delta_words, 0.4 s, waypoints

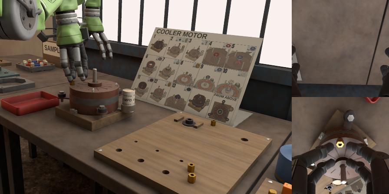R -193 195 798, 17 99 1, -3 0 100, 22, tips 18 -19 146, 18 19 146, -18 19 146, -18 -19 147. L -207 182 1109, 0 100 0, -79 0 62, 126, tips 19 86 139, 18 -86 139, -18 -86 139, -18 87 139. Base. Camera 307, 2 30 95, 100 -6 0

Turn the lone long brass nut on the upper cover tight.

R left 7 up 1 away 12 ccw 51t500500500i500500500m500499500r500500500 L right 0t500501500i500499500m500501500r500499500 B500500500
